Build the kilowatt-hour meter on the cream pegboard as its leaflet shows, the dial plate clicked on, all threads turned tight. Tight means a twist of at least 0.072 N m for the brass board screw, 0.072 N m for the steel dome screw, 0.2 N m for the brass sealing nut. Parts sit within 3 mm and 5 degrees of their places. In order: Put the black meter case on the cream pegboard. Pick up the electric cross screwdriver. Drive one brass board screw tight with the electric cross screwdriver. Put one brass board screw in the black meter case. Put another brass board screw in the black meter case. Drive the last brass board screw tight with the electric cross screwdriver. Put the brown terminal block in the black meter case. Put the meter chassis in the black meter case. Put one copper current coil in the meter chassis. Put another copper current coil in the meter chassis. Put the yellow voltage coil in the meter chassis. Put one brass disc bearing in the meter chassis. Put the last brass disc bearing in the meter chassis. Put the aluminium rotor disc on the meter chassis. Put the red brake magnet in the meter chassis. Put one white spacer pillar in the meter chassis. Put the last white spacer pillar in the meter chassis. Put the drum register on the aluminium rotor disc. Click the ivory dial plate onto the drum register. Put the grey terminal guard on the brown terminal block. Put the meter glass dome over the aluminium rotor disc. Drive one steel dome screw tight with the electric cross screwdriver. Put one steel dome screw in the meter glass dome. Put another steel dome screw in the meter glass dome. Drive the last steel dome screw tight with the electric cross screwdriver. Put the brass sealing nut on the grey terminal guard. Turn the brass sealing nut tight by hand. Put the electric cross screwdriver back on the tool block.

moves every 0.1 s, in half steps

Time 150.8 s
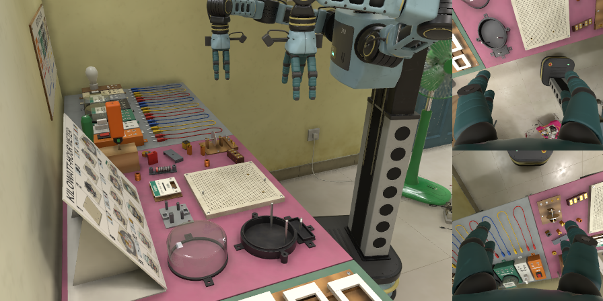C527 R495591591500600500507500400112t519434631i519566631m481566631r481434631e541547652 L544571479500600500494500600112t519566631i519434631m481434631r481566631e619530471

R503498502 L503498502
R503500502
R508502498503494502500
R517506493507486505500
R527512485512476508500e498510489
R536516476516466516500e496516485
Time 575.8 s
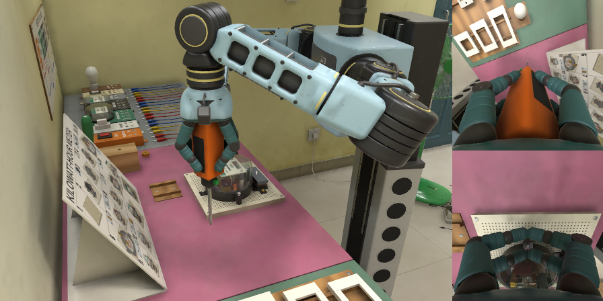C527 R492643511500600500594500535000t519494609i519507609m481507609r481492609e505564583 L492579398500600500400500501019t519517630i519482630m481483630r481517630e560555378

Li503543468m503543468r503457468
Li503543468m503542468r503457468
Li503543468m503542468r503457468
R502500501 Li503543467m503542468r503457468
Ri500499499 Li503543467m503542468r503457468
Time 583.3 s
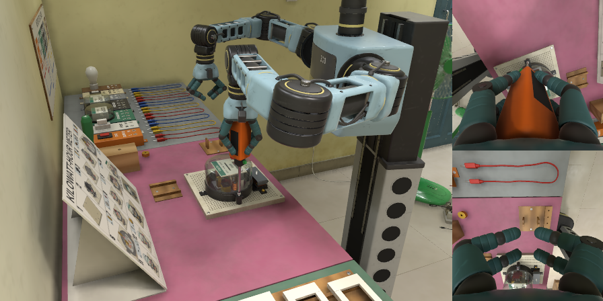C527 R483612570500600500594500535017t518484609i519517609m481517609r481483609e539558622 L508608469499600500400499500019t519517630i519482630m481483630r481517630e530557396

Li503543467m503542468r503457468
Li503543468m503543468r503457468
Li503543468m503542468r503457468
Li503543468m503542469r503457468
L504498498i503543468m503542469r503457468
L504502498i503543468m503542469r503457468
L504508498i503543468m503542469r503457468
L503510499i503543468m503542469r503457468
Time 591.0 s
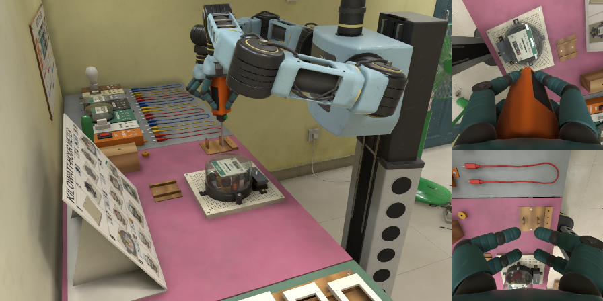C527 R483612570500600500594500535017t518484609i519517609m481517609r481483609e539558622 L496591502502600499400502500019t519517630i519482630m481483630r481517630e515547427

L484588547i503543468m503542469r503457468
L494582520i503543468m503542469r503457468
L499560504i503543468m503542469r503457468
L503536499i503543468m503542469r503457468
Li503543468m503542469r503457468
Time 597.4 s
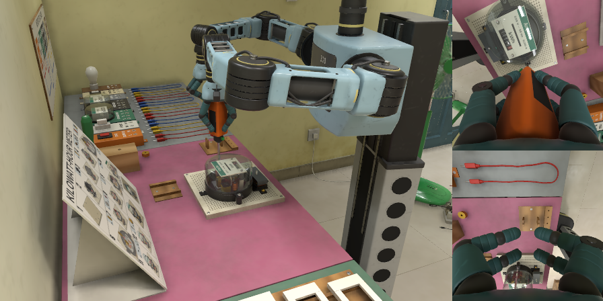C527 R483611570500600500594500535017t518484609i519517609m481517609r481483609e539558622 L494608506500600500400500500019t519517630i519482630m481483630r481517630e512555432

Li503543468m503542469r503457468
Li503543468m503542469r503457468
Li503543468m503542469r503457468
L502508497i503543468m503542469r503457468
Li503543468m503542469r503457468
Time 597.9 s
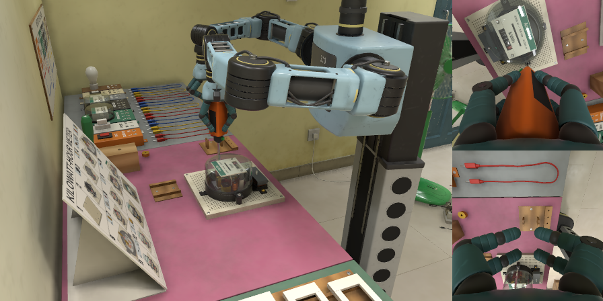C527 R483611570500600500594500535017t518484609i519517609m481517609r481483609e539558622 L494608506500600500400500500019t519517630i519482630m481483630r481517630e512555432

Li503543468m503542469r503457468
Li503543468m503542469r503457468
Li503543468m503542469r503457468
Li503543468m503542469r503457468
Li503543468m503542469r503457468
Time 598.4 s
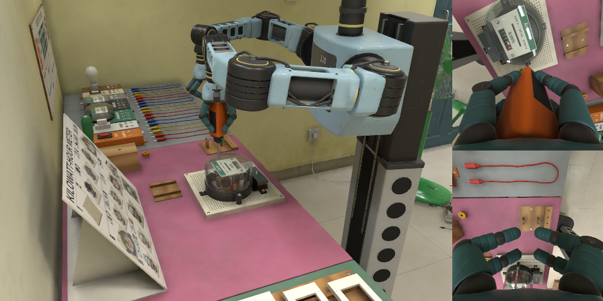C527 R483611570500600500594500535017t518484609i519517609m481517609r481483609e539558622 L494609506500600500400500500019t519517630i519482630m481483630r481517630e512555432

L501506498i503543468m503542469r503457468
Li503543468m503542469r503457468
L502508497i503543468m503542469r503457468
Li503543468m503542469r503457468
Li503543468m503542469r503457468
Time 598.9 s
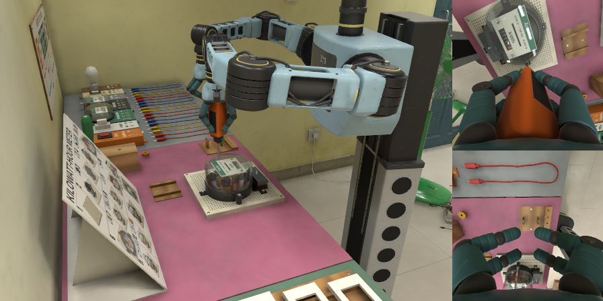C527 R483611570500600500594500535017t518484609i519517609m481517609r481483609e539558622 L494609506500600500400500500019t519517630i519482630m481483630r481517630e512555432

Li503543468m503542469r503457468
Li503543468m503542469r503457468
Li503543467m503542469r503457468
Li503543467m503542469r503457468
Li503543467m503542469r503457468
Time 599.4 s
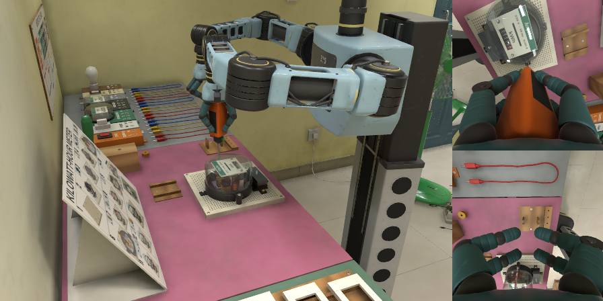C527 R483611570500600500594500535017t518484609i519517609m481517609r481483609e539558622 L494609506500600501400500499019t519517630i519482630m481483630r481517630e512555432

Li503543467m503542469r503457468
Li503543467m503542469r503457468
Li503543468m503542469r503457468
Li503543468m503542469r503457468
Li503543467m503542469r503457468
Rt500498503i500502503m500502503r500498503 Li503543467m503542469r503457468
Rt500488513i500512513m500512513r500488513 Li503543467m503542469r503457468
Rt500472521i500530521m500530522r500470522 Li503543467m503542469r503457468
Rt500461518i500542519m500542519r500458519 Li503543467m503542469r503457468
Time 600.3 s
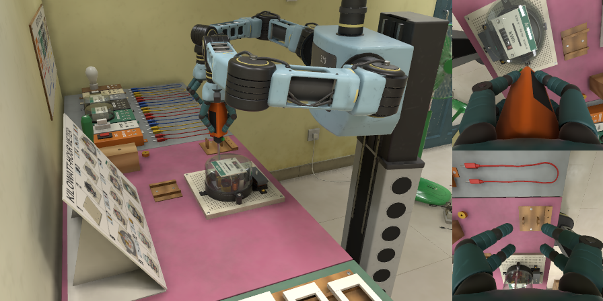C527 R483611570500600500594500535053t519464627i519534626m481534626r481466626e539558622 L494609506500600501400500499019t519517630i519482630m481483630r481517630e512555432

Rt500463508i500537510m500537510r500463510 Li503543467m503542469r503457468
Rm500523502r500477502 Li503543467m503542469r503457468
Rt500490499i500512499m500512499r500489499 Li503543467m503542469r503457468
Ri500505499 Li503543467m503542469r503457468
Rm500502500 Li503543467m503542469r503457468
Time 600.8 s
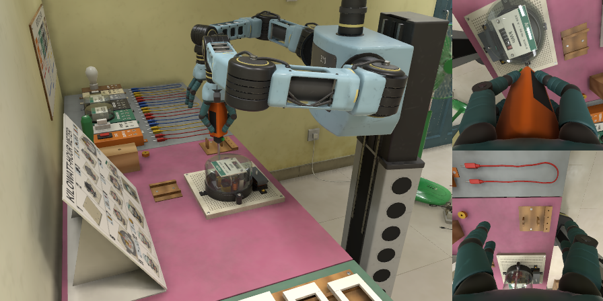C527 R483611570500600500594500535112t519434631i519566631m481566631r481435631e539558622 L494609506500600501400500499019t519517630i519482630m481483630r481517630e512555432

R490504493500496500500t500513500i500488500m500488500r500512500 L503506499498498499500i503543467m503542469r503457468
R471510485500486500500 L503504499498490499500i503543467m503542469r503457468
R443522473500468500500t500511500i500489500m500489500r500512500 L501502498500486500500i503543467m503542469r503457468
R415532461500448500500t500511500i500490500m500490500r500511500 L502500497i503543468m503542469r503457468
R399538452502430501500t500512500i500489500m500489500r500511500 L502496497i503543468m503542469r503457468
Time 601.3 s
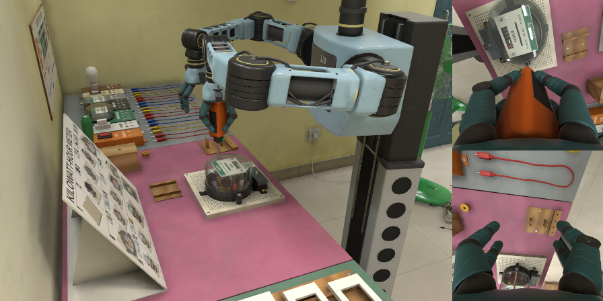C527 R474615566501600500586499551083t519451631i519551632m481551632r481450631e532557618 L494609506500600500400500493019t519517630i519482630m481483630r481517630e512555432

R393540448501418503500t500511500i500489500m500489500r500511500 L502490497i503543468m503542469r503457468
R394540449501412503500t500511500i500489500m500489500r500511500 L504482498i503543468m503542469r503457468
R396540450499410504500t500512500i500489500m500489500r500511500 L504472498i503543468m503542469r503457468
R398540451499408504500t500512500i500489500m500489500r500511500 L506460499i503543468m503542469r503457468
R398542451499408504500t500511500i500489500m500489500r500512500 L503446499i503543468m503542469r503457468
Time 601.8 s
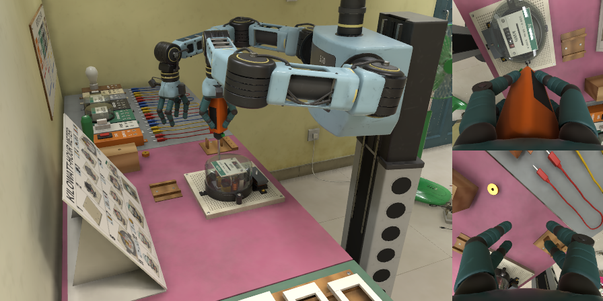C527 R453623556502600500544499590049t519470631i519535632m481535632r481466632e516560603 L494605506500600501400500492019t519517630i519482630m481483630r481517630e512554432

R398548451499410504500t500505500i500488500m500488500r500510500 L502430487i503543468m503542469r503457468
R399554452499416504500t500504500i500495500m500495500r500506500 L500414461i503543468m503542469r503457468
R415558458499430504500i500495500m500495500r500504500 L501416425498502499500i503543468m503542469r503457468
R437558468499448504500t500505499i500495499m500495499r500506499 L500430388i503543468m503542469r503457468
R462548478501466503500t500500499i500497499m500497499r500501499 L499452358i503543468m503542469r503457468
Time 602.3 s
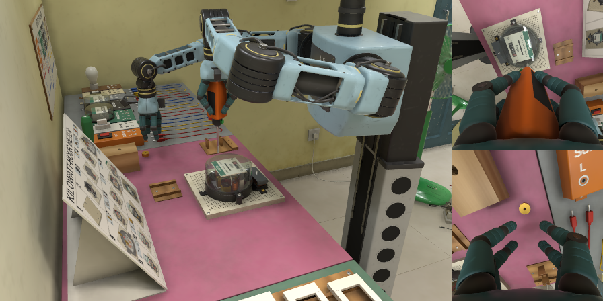C527 R437633549502600499499501600035t519475631i519526632m481526632r481475631e505566582 L494592498500600500400500493019t519517630i519482630m481483630r481517630e515548425

Rt500499500 L498466341500502500500i503543467m503542469r503457468
R493512495501490503500r500499500 L500478335500504500500i503543467m503542469r503457468
L499482334i503543468m503542469r503457468
R503500499501498503500 L500486335498504499500i503543468m503542469r503457468
L499488334497504498500i503543468m503542469r503457468
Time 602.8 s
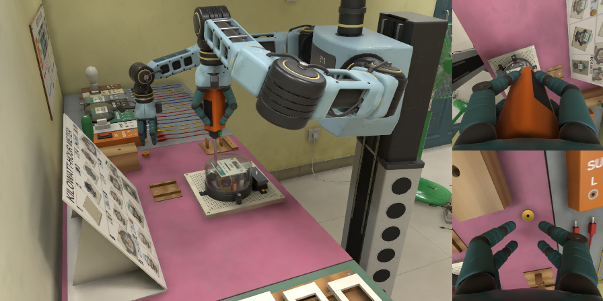C527 R434637547501600500491500600034t519474631i519525631m481525631r481475631e504568578 L493587464500600501400500495019t519517630i519482630m481483630r481517630e527550400

L499490334i503543467m503542469r503457468
L499490334497504501500i503543467m503542469r503457468
L500490332497504501500i503543468m503542469r503457468
L501490333497504501500i503543468m503542469r503457468
L501492333i503543468m503542469r503457468
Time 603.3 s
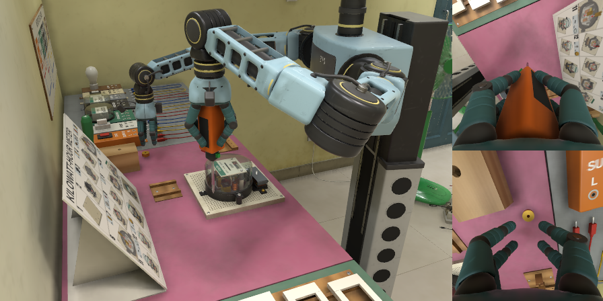C527 R434637547500600500491500600034t519474631i519525631m481525631r481475631e504568578 L492585435500600501400500498019t519517630i519482630m481483630r481517630e545554384

L499496334497504501500i503543467m503542469r503457468e579510460
L498502341i503543467m503542469r503457468
L499506351497504501500i503543467m503542469r503457468
L501514376i503543468m503542469r503457468
L502524406i503543468m503542469r503457468
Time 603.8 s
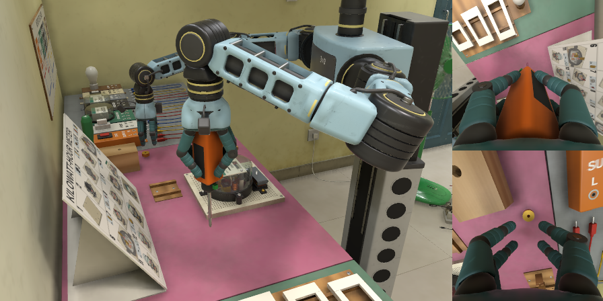C527 R434637547500600500491500600034t519474631i519525631m481525631r481475631e504568578 L492586403500600501400500500019t519517630i519482630m481483630r481517630e559557378

L503524439i503543467m503542469r503457468
L503518468i503543467m503542469r503457468
Li503543467m503542469r503457468
Li503543468m503542469r503457468
Li503543468m503542469r503457468
Li503543467m503542469r503457468
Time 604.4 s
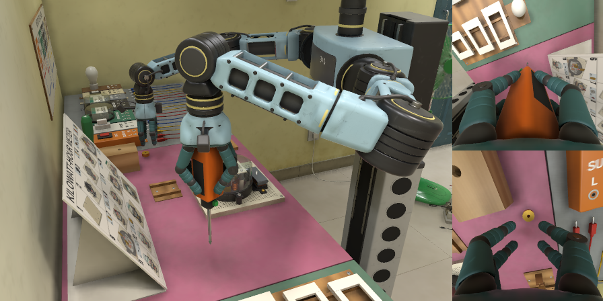C527 R434637547500600500491500600034t519474631i519525631m481525631r481475631e504568578 L492589397500600500400500500019t519517630i519482630m481483630r481517630e562558377

Li503543467m503542469r503457468
Li503543467m503542469r503457468
Li503543468m503542469r503457468
R504498505 L503494507i503543468m503542469r503457468
R503498507 Li503543467m503542469r503457468
Li503543467m503542469r503457468
Li503543467m503542469r503457468
R503500502 Li503543467m503542469r503457468
Li503543467m503542469r503457468
Li503543467m503542469r503457468
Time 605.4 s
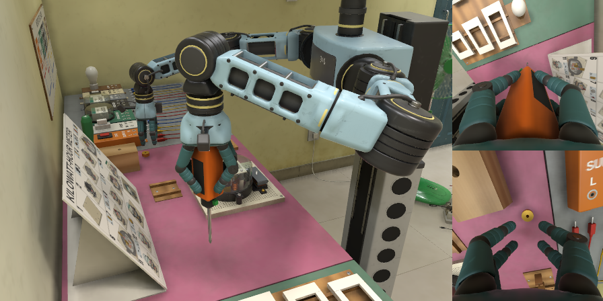C527 R434637548500600500491500600034t519474631i519525631m481525631r481475631e504568578 L492589397500600500400500500019t519517630i519482630m481483630r481517630e562558377

R503502502 Li503543467m503542469r503457468
R503522502 Li503543467m503542469r503457468
R503544502 Li503543467m503542469r503457468
R503560502 Li503543467m503542469r503457468
R503564502 Li503543467m503542469r503457468
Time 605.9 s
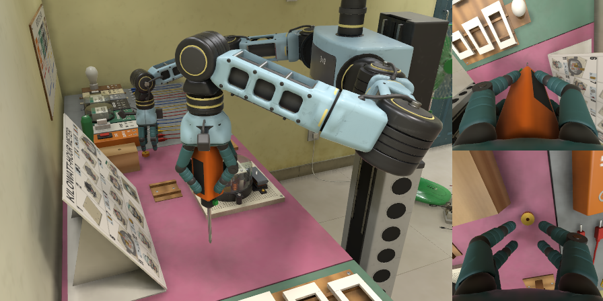C527 R434643548500600500491500600034t519474631i519525631m481525631r481475631e504571577 L492589397500600500400500500019t519517630i519482630m481483630r481517630e562558377

R503554502 Li503543467m503542469r503457468
R503540502 Li503543467m503542469r503457468
R503524502 Li503543467m503542469r503457468
R503512502 Li503543467m503542469r503457468
Li503543467m503542469r503457468
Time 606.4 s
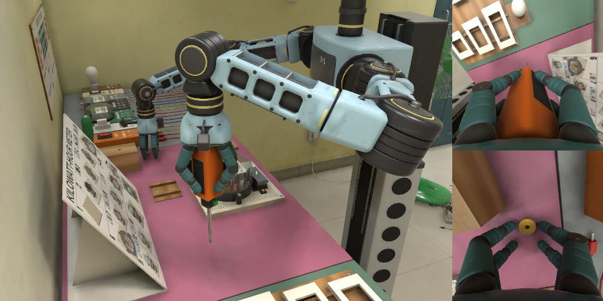C527 R434650548500600500491500600034t519474631i519525631m481525631r481475631e504575574 L492589397500600500400500500019t519517630i519482630m481483630r481517630e562558377

Li503543467m503542469r503457468
Li503543467m503542469r503457468
Li503543467m503542469r503457468
Rt500505500i500496500m500496500r500505500 Li503543467m503542469r503457468
Li503543467m503542469r503457468
R503496502t500505500i500496500m500496500r500505500 Li503543467m503542469r503457468
Rt500505500i500496500m500496500r500505500 Li503543467m503542469r503457468
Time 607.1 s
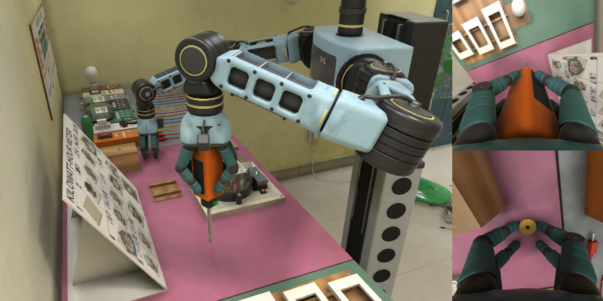C527 R434650547500600500491500600025t519480631i519521631m481521631r481480631e504575574 L492589397500600500400500500019t519517630i519482630m481483630r481517630e562558377

Rt500505500i500496500m500496500r500505500 Li503543467m503542469r503457468
Ri500496500m500496500 Li503543467m503542469r503457468
Rt500502499i500497499m500498499r500502499 Li503543467m503542469r503457468
Rt500505498i500492498m500494498r500506498 Li503543467m503542469r503457468
Rt500508496i500487495m500490496r500510495 Li503543467m503542469r503457468
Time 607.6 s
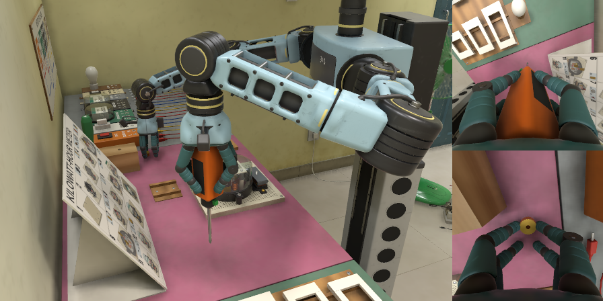C527 R434650547500600500491500600020t519483631i519519631m481516630r481485630e504575574 L492589397500600500400500500019t519517630i519482630m481483630r481517630e562558377

R503496502t500508497r500510496 Li503543467m503542469r503457468
R503488502t500509497i500486495m500492497r500508497 Li503543467m503542469r503457468
R503468502t500508498m500496499r500504499 Li503543467m503542469r503457468
R506446502 Li503543467m503542469r503457468
R514414497e499450526 Li503543467m503542469r503457468
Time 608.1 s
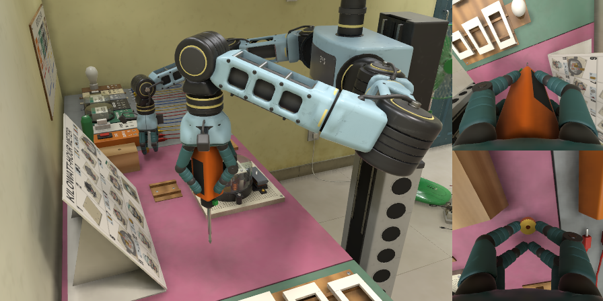C527 R434645547500600500491500600019t519483631i519518631m481508627r481494627e504573576 L492589397500600500400500500019t519517630i519482630m481483630r481517630e562558377

R528392488500498500500 Li503543467m503542469r503457468
R561392472500494500500 Li503543467m503542469r503457468
R594404453498492499500 Li503543467m503542469r503457468
R621428438499490497500 Li503543467m503542469r503457468
R634446430499490497500 Li503543467m503542469r503457468
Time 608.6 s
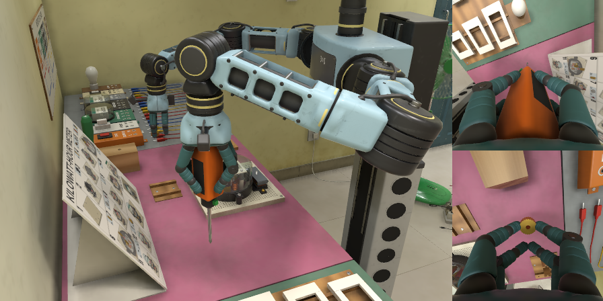C527 R448627540499600500487500599019t519483631i519518631m481508627r481494627e507562587 L492589397500600500400500500019t519517630i519482630m481483630r481517630e562558377

R642462425499488497500 Li503543467m503542469r503457468
R645472425499488497500 Li503543467m503542469r503457468
R646478423499488497500 Li503543467m503542469r503457468
R647482422499488497500 Li503543467m503542469r503457468
R647484422499486497500 Li503543467m503542469r503457468
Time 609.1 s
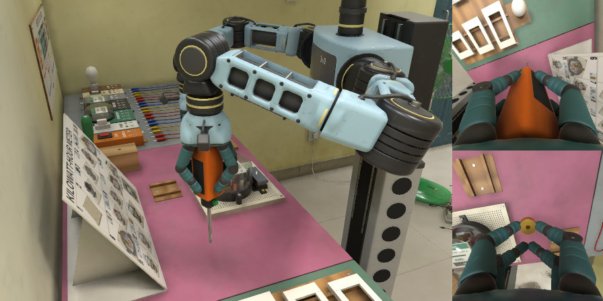C527 R472622526499600500480499598019t519483631i519518631m481508627r481494627e510558593 L492589397500600500400500500019t519517630i519482630m481483630r481517630e562558377

R647484422499486497500 Li503543467m503542469r503457468
R647486422499486497500e483486464 Li503543467m503542469r503457468
R647488422499486497500e480482452 Li503543467m503542469r503457468
R647490422499488497500 Li503543467m503542469r503457468
R647494422499488497500 Li503543467m503542469r503457468
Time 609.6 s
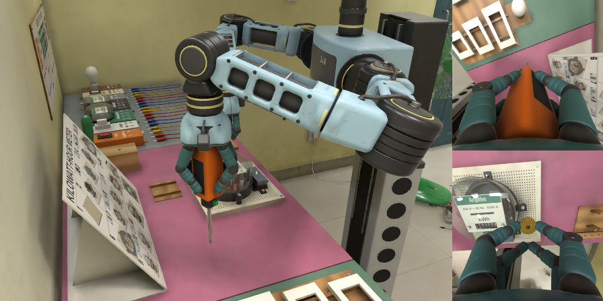C527 R503619509499600501470499595019t519483631i519518631m481508627r481494627e507555586 L492589397500600500400500500019t519517630i519482630m481483630r481517630e562558377

R647502422499490497500 Li503543467m503542469r503457468
R642514425498490499500 Li503543467m503542469r503457468
R613544442 Li503543467m503542469r503457468
R577570463 Li503543467m503542469r503457468
R543582481 Li503543467m503542469r503457468
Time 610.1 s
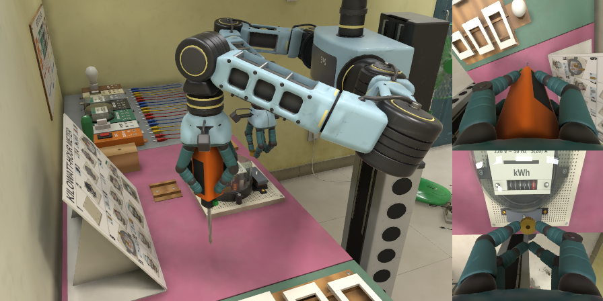C527 R524624498499600501465499594019t519483631i519518631m481508627r481494627e502556570 L492589397500600500400500500019t519517630i519482630m481483630r481517630e561558377

R519574494 Li503543467m503542469r503457468
R508550498 Li503543467m503542469r503457468
Li503543467m503542469r503457468
Li503543467m503542469r503457468
R503502502 Li503543467m503542469r503457468
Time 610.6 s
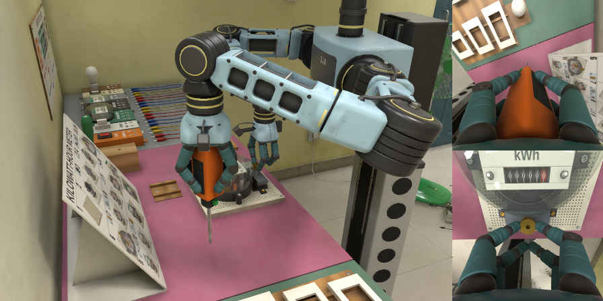C527 R526634497500600500465500594019t519483631i519518631m481508627r481494627e502561567 L492589397500600500400500500019t519517630i519482630m481483630r481517630e561558377

Li503543467m503542469r503457468
Li503543467m503542469r503457468
Li503543467m503542469r503457468
R502504501499500502500 Li503543467m503542469r503457468
R502508501499500504500 Li503543467m503542469r503457468
R502510501 Li503543467m503542469r503457468
R502508501 Li503543467m503542469r503457468
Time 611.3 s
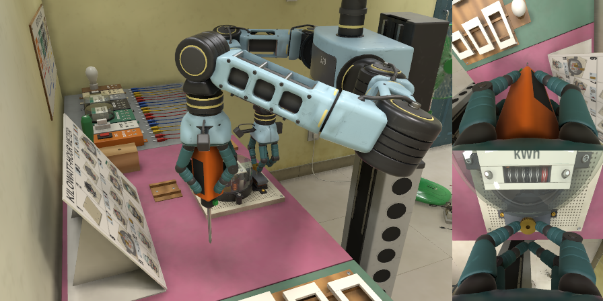C527 R526635497499600500465500594019t519483631i519518631m481508627r481494627e501561566 L492589397500600500400500500019t519517630i519482630m481483630r481517630e561558377

R501506503 Li503543467m503542469r503457468
R502506504 Li503543467m503542469r503457468
R502506504 Li503543467m503542469r503457468
R503506502 Li503543467m503542469r503457468
R502506501 Li503543467m503542469r503457468
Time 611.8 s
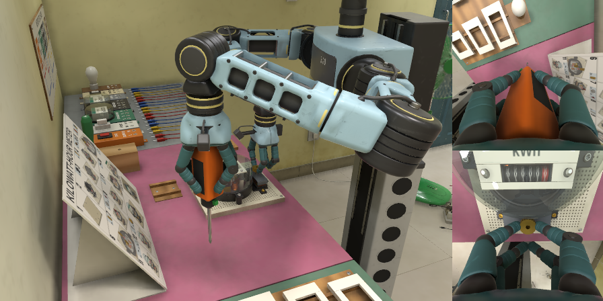C527 R526637497498600500465499594019t519483631i519518631m481508627r481494627e501562566 L492589397500600500400500500019t519517630i519482630m481483630r481517630e561558377

R502506501 Li503543467m503542469r503457468
Li503543467m503542469r503457468
Li503543467m503542469r503457468
Li503543467m503542469r503457468
Li503543467m503542469r503457468
Li503543467m503542469r503457468
Li503543467m503542469r503457468
R503502502500502500500 Li503543467m503542469r503457468
